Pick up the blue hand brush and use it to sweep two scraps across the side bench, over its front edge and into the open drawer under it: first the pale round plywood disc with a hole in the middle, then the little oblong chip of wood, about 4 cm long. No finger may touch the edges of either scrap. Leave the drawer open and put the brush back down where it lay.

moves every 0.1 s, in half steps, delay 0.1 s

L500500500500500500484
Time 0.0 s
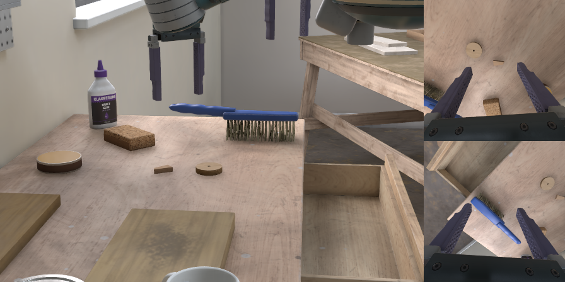C516 R537550622500600500417500444080e587496645 L481571577500600500417500444080e483522523

R502500501 L502502505502498501500
R503502503 L506504515506494500500
R509502505 L511508531511488499500
R512504508 L514514547516482501500
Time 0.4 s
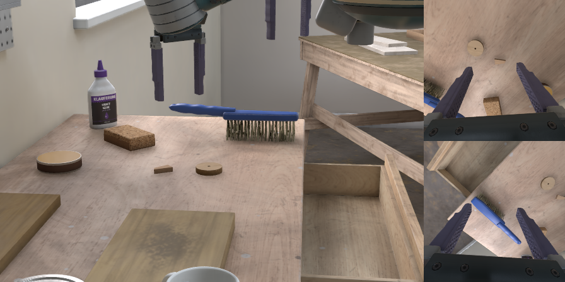C516 R538550622500600500417500444080e587496645 L482572579500600503419502442073e484523523

R515504511 L518518559522478503500
R519506513 L522518567525474502500
R524506517 L521518568527474501500
R525506519 L521518568527474501500
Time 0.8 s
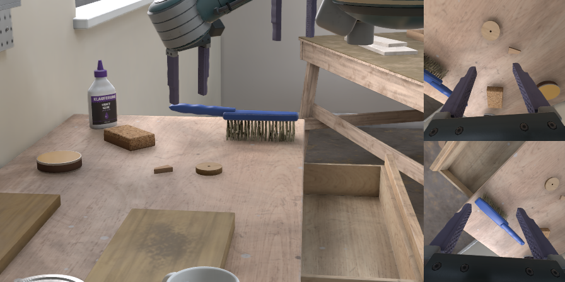C516 R541551624500600500417500444080e591497647 L486575590497599516428509431064e485529526

R527506520 L522518567525474502500
R529508520 L520516566525474502500
R531508521 L520516566527474503500
R531508521 L520518566527474503500
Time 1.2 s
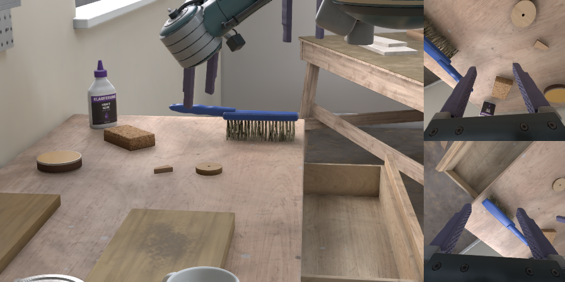C516 R547552629500600500417500444080e597498650 L491579606491593535444524421064e490537531

R531508521 L520518566525474502500
R531508521 L518516565525474502500
R531508521 L518516565527474503500
R527508520 L519516563527474503500
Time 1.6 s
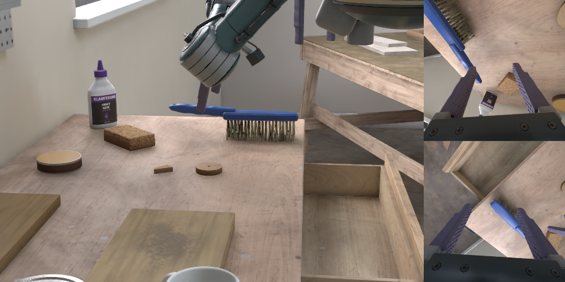C516 R554554633500600500417500444080e605500653 L495583620482585549460539417064e497545537

R526508517 L519516561525474502500
R524506517 L517514563527474503500
R520504515 L517514561525474502500
R517504512 L518514559525476502500
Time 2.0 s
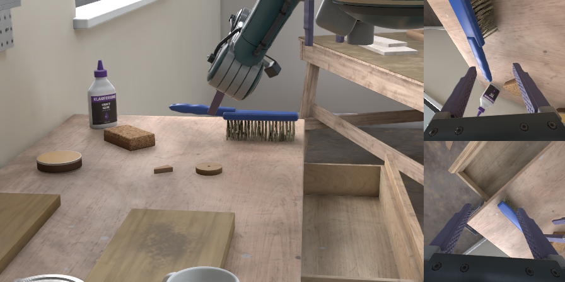C516 R559555636500600500417500444080e611501654 L499586632472576558474552419064e507553543

R512504508 L513512549520480503500
R509502505 L507508530512486502500
L503504516506492500500
R501500503
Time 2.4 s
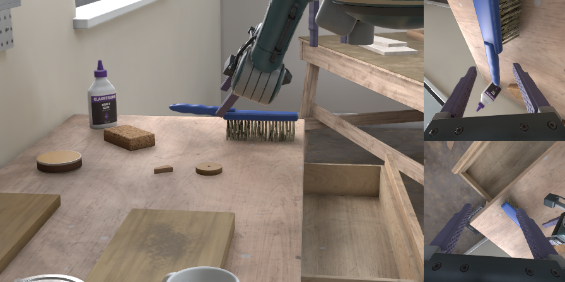C516 R562556638500600500417500444080e615501654 L502588642462567564485564424064e517557550

hold
hold
hold
L496506507
L491514514
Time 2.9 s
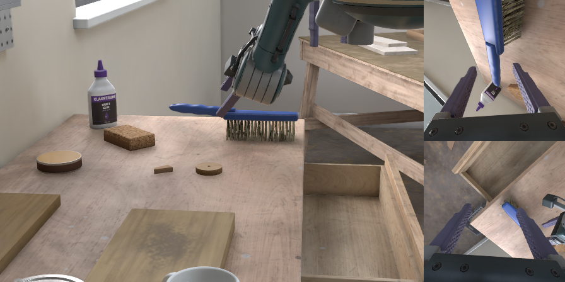C516 R562556638500600500417500444080e615501654 L502589643461567564486564425064e518557550

L487522521
L483528526
L481532530
L481530530500500500460
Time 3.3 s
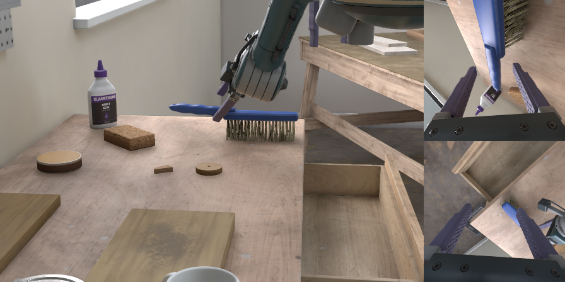C516 R562556638500600500417500444080e615501654 L500593647461567564486564425064e518556554

L485524525500500500460
L488518517502500501460
L495510509500500500460
L499502502500500500460
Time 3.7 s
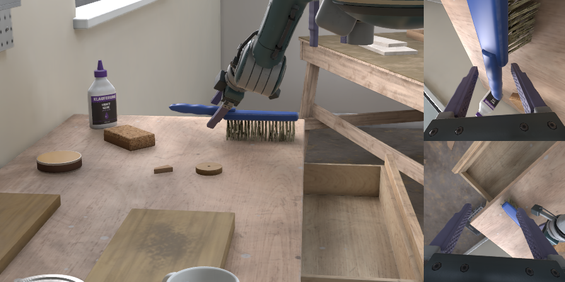C516 R562556638500600500417500444080e615501654 L497599652461566564486564425053e519555559

L500500500500502500460
L501500498500500500465
L500500500500500500500
hold
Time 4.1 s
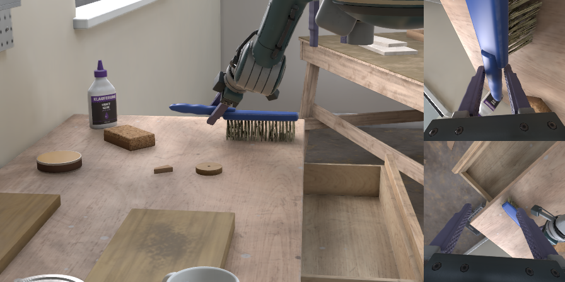C516 R562556638500600500417500444080e615501654 L496599653461566564486564425032e519555559

hold
hold
L500488500e490496499
L500474500
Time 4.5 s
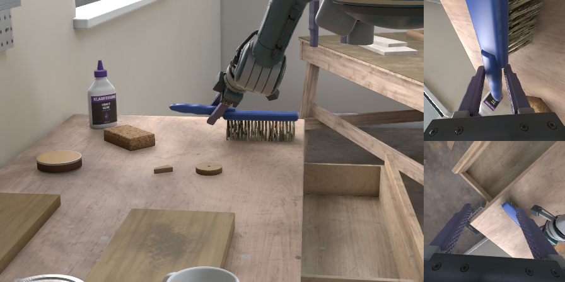C516 R562556638500600500417500444080e615501654 L496599653461566564486564425032e519555559

L498460499500504500500
L498456493501510498500
L494464485499522497500
L493476478498532499500
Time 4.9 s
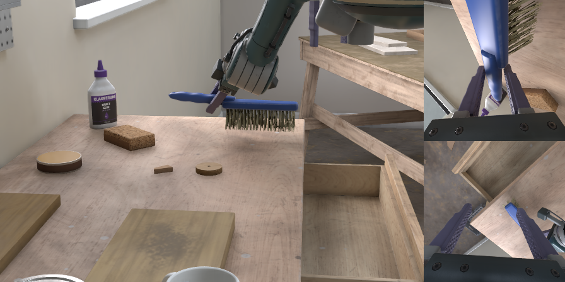C516 R562556638500600500417500444080e615501654 L496591651465566566481564426032e515554557

L492484474500536500500
L493492472498536499500
L493498472498536499500
R500500500 L492500474498538499500
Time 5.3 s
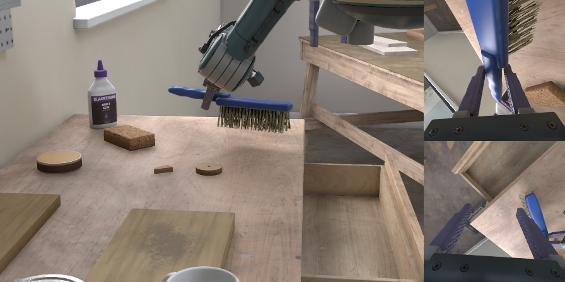C516 R562556638500600500417500444080e615501654 L495588646481567572464563431032e504550548

L493500470498540499500
L493500470498538499500
L493500470498536499500
L493500470497538501500
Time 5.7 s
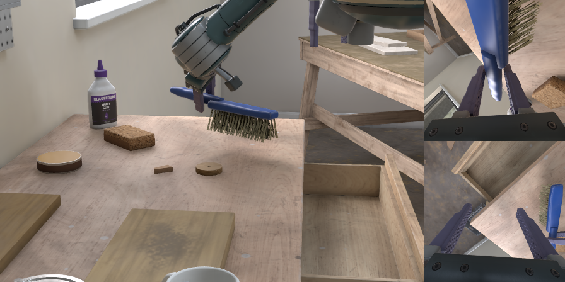C516 R562556638500600500417500444080e615501654 L493589640504568573444562445032e494542541

L494500468497538501500
L494500468498538499500
L494500468498538499500
L494498468498538499500
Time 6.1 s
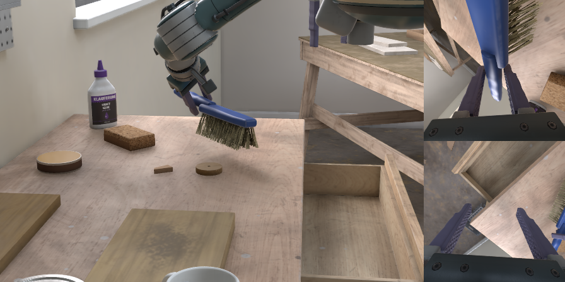C516 R562556638500600500417500444080e615501654 L491589633523569569430561462032e488535538

L494498468497538501500
L494498468499538502500
L495500466499538502500
L493500466499538502500
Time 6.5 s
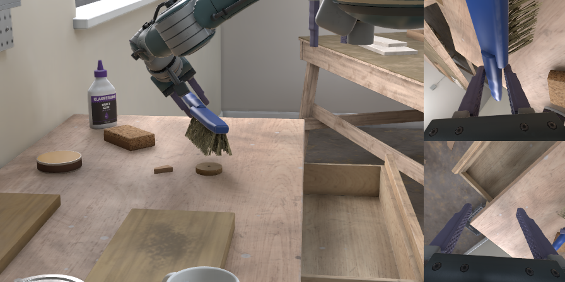C516 R562556638500600500417500444080e615501654 L489589626540569560421560483032e487534540

L492508468497536501500
L493514470497532501500
L494518479497522501500
L498520489497512501500
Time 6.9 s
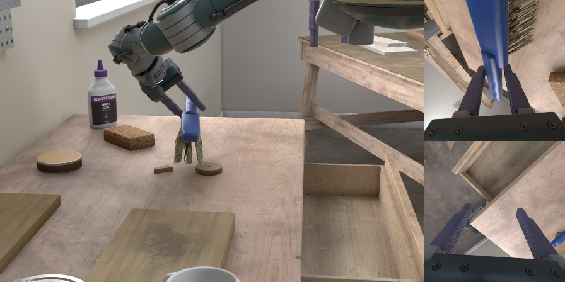C516 R562556638500600500417500444080e615501654 L488591619553570548419559504032e487533547

L499514496
hold
L498500499498500499500
hold
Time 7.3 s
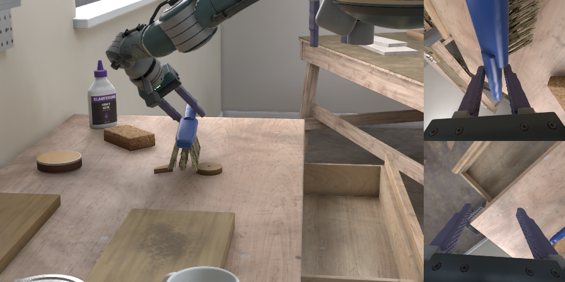C516 R562556638500600500417500444080e615501654 L488593619554570546419559506032e488533550

hold
L498512499
L500522500
L506526500
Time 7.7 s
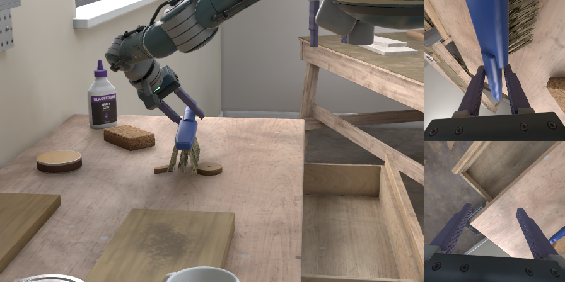C516 R562556638500600500417500444080e615501654 L488595619555570546420559506032e488534551

L511522498
L530514498497498501500
L547504499498496499500
L562500498499494497500e499508447
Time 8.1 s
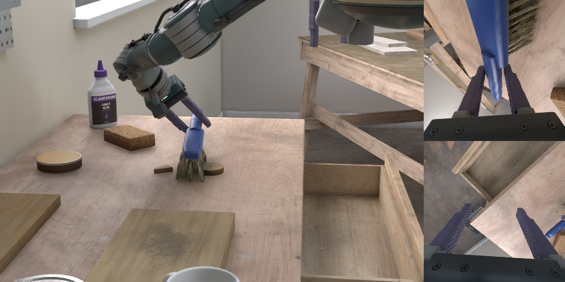C516 R562556638500600500417500444080e615501654 L492599618554570546419559505032e490536550

L568498498499492497500e498504449
L573498497499490496500e502504456
L572498499499492496500e505506466
L571498501499492496500e506506477
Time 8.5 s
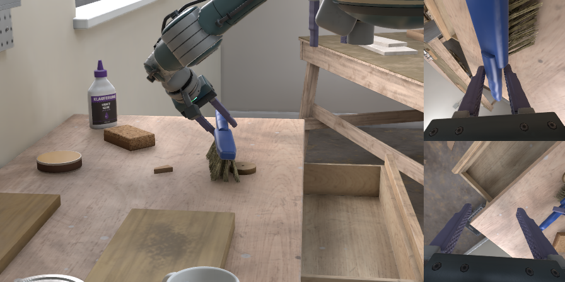C516 R562556638500600500417500444080e615501654 L507599618552569550420560500032e490538539

L571498503499492496500e506506481
L570498505499492496500e506506487
L566498506499492497500
L562498504499492497500
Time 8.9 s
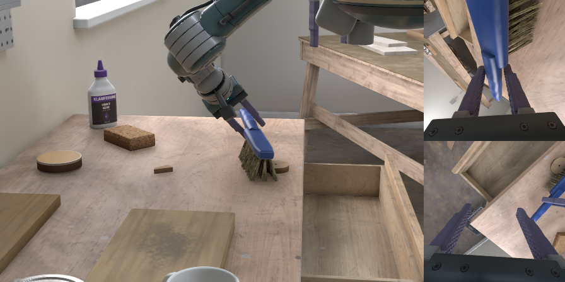C516 R562556638500600500417500444080e615501654 L522599618550568553422562495032e491539534

L556498504499494496500
L551498507499494496500
L548498508499494497500
L542496506499494497500
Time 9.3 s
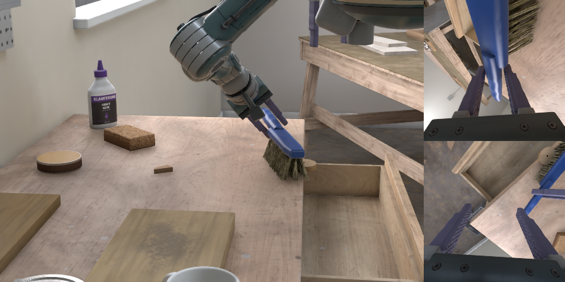C516 R562556638500600500417500444080e615501654 L534599620549567556423563491032e493542534

L531492502499496497500
L516476501
L502460501
L484456497
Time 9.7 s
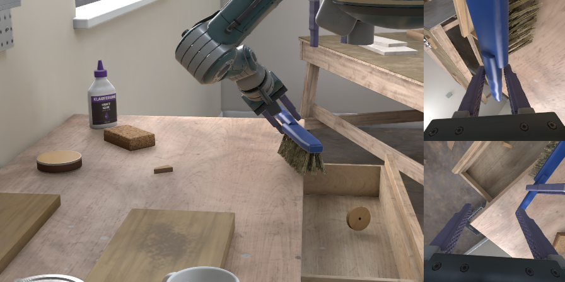C516 R562556638500600500417500444080e615501654 L539595620548566557424564489032e495544534

L468462493497500501500
L442476491498498506500
L416488486497496508500
L399498480497496508500
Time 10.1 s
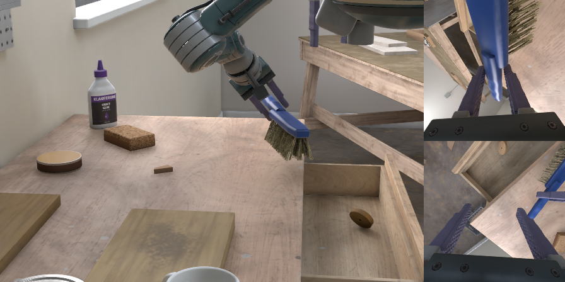C516 R562556638500600500417500444080e615501654 L530589619546568557422562488032e491539532

L391500480497496508500
L390502482497496509500
L390500482497496509500
L391500480495496509500
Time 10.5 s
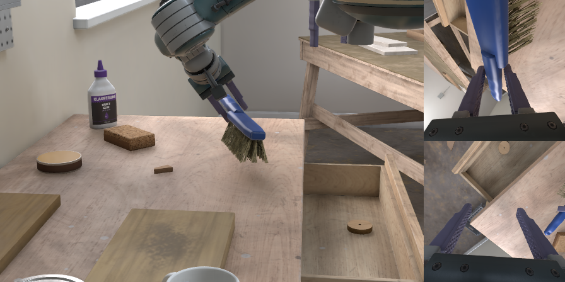C516 R562556638500600500417500444080e615501654 L507589615540572557419557485032e487531528

L391502480495496509500
L391502480497496509500
L391500480497496509500
L389500479494496511500
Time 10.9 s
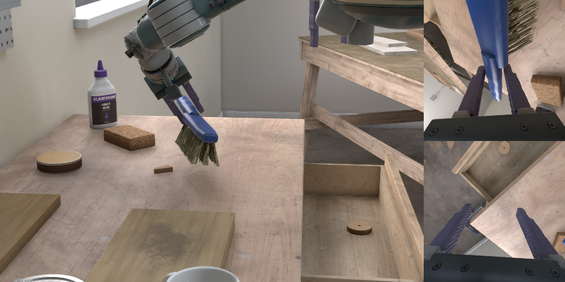C516 R562556638500600500417500444080e615501654 L487589612535574557416552483032e485528528

L392502482494496511500
L408510485495496509500
L431516487496496505500
L456522491
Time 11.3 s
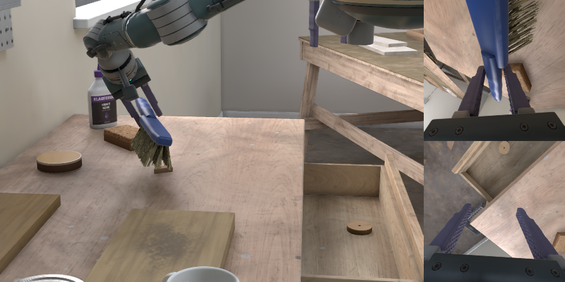C516 R562556638500600500417500444080e615501654 L463590608528578556413546480032e484528535

L479522495497498503500
L494516500
L498506499
hold
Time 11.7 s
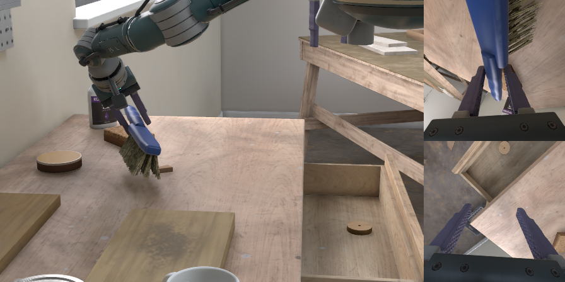C516 R562556638500600500417500444080e615501654 L459594607526579556413544479032e484530541

hold
hold
L500512500
L503524499
L514524503
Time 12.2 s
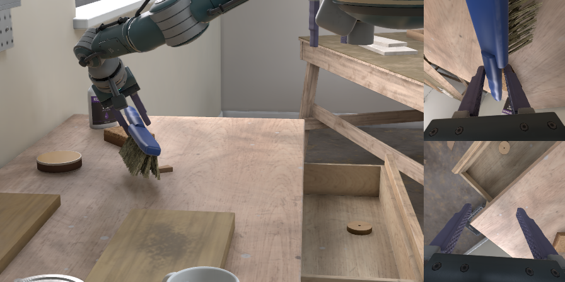C516 R562556638500600500417500444080e615501654 L459595607526579556413544479032e485530541

L525518506
L544510513
L561502519499498497500e503502461
L571498520502498494500e502498463
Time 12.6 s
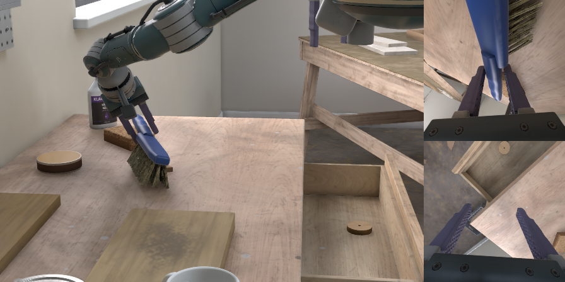C516 R562556638500600500417500444080e615501654 L464599609526579556413544478032e486533539

L573496521503498492500
L573496521501498492500
L573498523500498494500
L573498523500498494500
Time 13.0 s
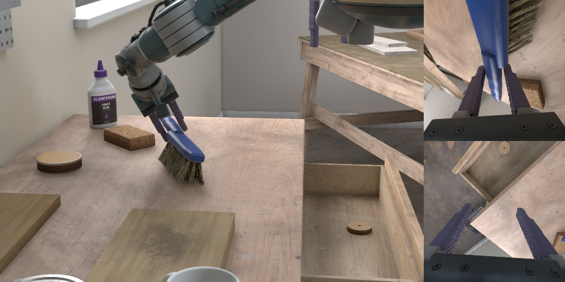C516 R562556638500600500417500444080e615501654 L479599613527577558415547477032e487533532

L572498525503498492500
L570498524501498492500
L570498524501498492500
L570498524500498494500
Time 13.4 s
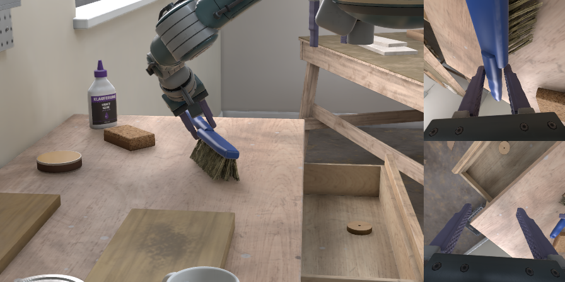C516 R562556638500600500417500444080e615501654 L493599617529575559417551476032e488535531

L570498524502498494500
L574498525503498492500
L571498526501496492500
L569498526500496494500
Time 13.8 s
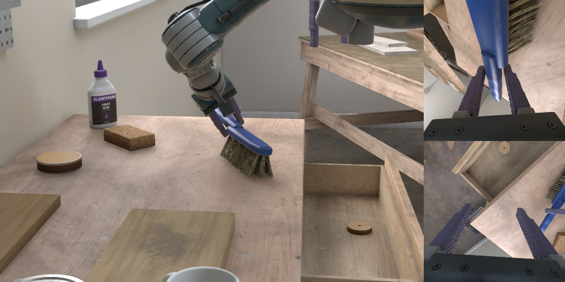C516 R562556638500600500417500444080e615501654 L511599623532572562420556476032e491538533

L569498526500498494500
L566498523501498492500
L562498523501498492500
L556498521500498494500
